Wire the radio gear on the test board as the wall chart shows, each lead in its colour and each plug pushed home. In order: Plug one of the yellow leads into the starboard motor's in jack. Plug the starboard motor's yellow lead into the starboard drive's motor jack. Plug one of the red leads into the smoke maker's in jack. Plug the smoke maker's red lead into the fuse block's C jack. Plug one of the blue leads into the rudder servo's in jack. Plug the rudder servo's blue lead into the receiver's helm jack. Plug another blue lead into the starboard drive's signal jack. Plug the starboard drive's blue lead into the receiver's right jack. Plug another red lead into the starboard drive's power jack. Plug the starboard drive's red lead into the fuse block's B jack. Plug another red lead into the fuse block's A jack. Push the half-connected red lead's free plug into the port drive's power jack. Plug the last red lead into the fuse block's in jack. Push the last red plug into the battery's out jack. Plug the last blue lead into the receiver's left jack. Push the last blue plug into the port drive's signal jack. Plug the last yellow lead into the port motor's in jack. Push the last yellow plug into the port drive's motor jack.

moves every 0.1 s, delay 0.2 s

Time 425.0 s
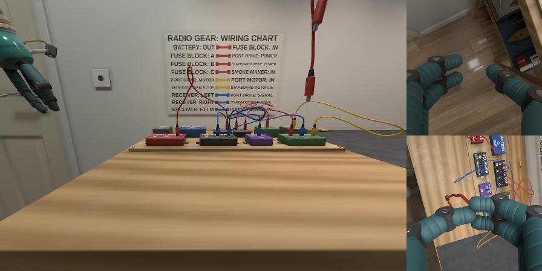C512 R540420313470591530514473595000t500493629i512503630m488503631e606417270 L403500343520594526588495452026t500522646i512479647m488479647e368449257 E500513

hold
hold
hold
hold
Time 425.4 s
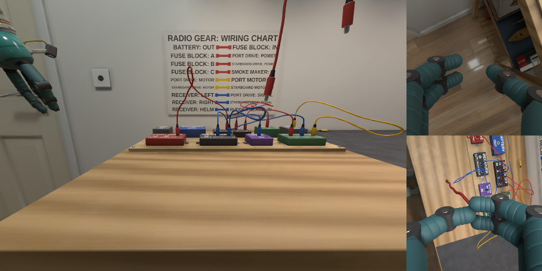C512 R540420313470591530514473595000t500493629i512503630m488503631e606417270 L403500343520594526588495452026t500522646i512479647m488479647e368449257 E500513

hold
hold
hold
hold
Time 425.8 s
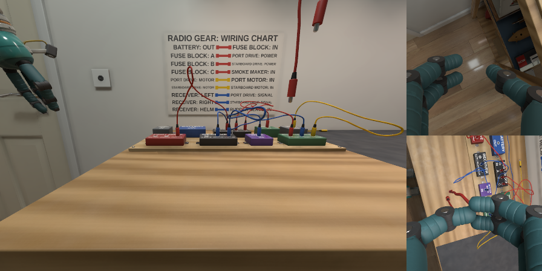C512 R540420313470590530514473595000t500493629i512503630m488503631e606417270 L403500343520594526588495452026t500522646i512479647m488479647e368449257 E500513

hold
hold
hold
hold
